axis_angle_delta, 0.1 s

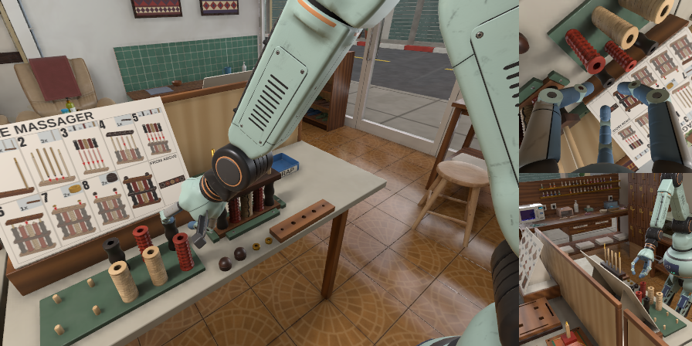R 500 198 973, 63 27 -73, 62 39 68, 41, tips 0 -28 146, 25 15 146, -25 14 147. Base. Camera 31 322 1360, 69 -50 -53, -59 -80 -2

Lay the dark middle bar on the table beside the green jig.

position: 0.1 -5.6 -0.7; rotation: 0.34 -0.72 -0.61 14.8; gripper: 4.1; thumb: 0.0 0.0 0.0; index: -0.1 0.0 0.0; middle: 0.0 0.0 0.0
base: 0.0 0.0 0.0
